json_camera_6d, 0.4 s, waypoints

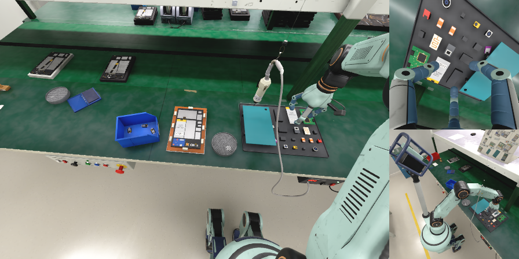R 441 -62 666, -1 54 84, -100 -8 4, 67, tips 0 -41 146, 36 21 147, -36 21 146. Base. Head 5 58. Camera 636, 0 -53 -85
{"arm": {"position": [0.441, -0.062, 0.666], "rotation": [-0.089, 0.841, -0.534, -0.996, -0.079, 0.040], "gripper": 0.067, "thumb": [0.000, -0.041, 0.146], "index": [0.036, 0.021, 0.147], "middle": [-0.036, 0.021, 0.146]}, "base": [0.000, 0.000, 0.000], "head": [0.086, 1.012]}

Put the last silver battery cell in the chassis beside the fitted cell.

{"arm": {"position": [0.462, -0.091, 0.737], "rotation": [-0.089, 0.847, -0.524, -0.996, -0.078, 0.043], "gripper": 0.067, "thumb": [0.000, -0.041, 0.146], "index": [0.036, 0.021, 0.147], "middle": [-0.036, 0.021, 0.146]}, "base": [0.000, 0.000, 0.000], "head": [0.086, 1.012]}
